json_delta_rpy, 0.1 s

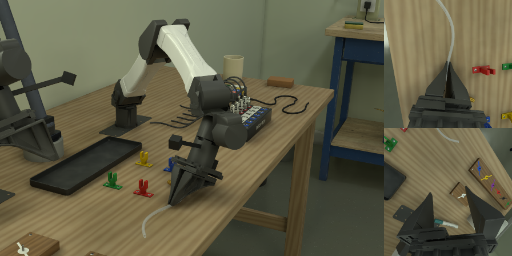R 251 -269 153, 41 5 -91, 75 -59 30, 75. L 416 -87 14, -15 -47 -87, -97 26 2, 4. Camera 871 -985 536, -40 85 -34, 90 43 3

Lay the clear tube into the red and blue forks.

{"left": {"grip": 0.00}}
